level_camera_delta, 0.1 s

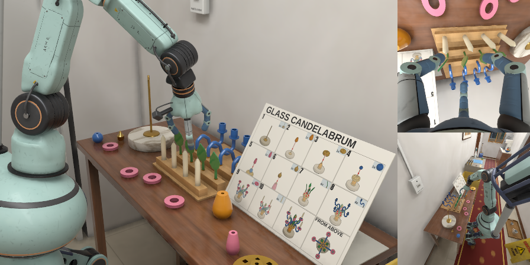R -29 485 1178, 9 94 32, -6 -31 95, 80, tips 0 -48 147, 42 24 146, -41 24 146. Base. Camera 669, 0 38 93, 100 1 0

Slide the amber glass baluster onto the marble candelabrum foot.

R518523457505511502501t500500500i500500500m500500500 B500500500
